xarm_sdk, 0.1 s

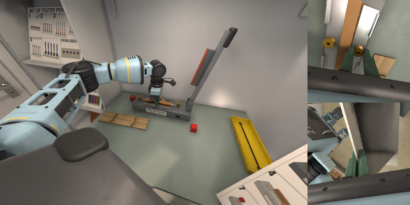R 353 -311 281, -41 28 -87, 72 -49 -50, 3. L 572 324 90, 1 -1 -100, -91 -42 -1, 21. Base. Head 37 39. Camera 173 51 484, 62 46 -63, 60 -80 0
right.set_servo_cartesian([352.7, -311.5, 280.9, -150.1, 0.1, 55.9])
right.set_gripper_position(21)
left.set_servo_cartesian([572.5, 324.2, 90.4, -179.6, -1.1, -65.4])
left.set_gripper_position(159)
base.move(0.0, 0.0, 0.0)
head.move(36.7, 39.0)

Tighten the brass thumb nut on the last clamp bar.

right.set_servo_cartesian([352.5, -311.3, 282.0, -149.8, 0.1, 55.9])
right.set_gripper_position(2)
left.set_servo_cartesian([571.9, 325.0, 90.4, -179.6, -1.1, -70.9])
left.set_gripper_position(0)
head.move(36.6, 39.0)
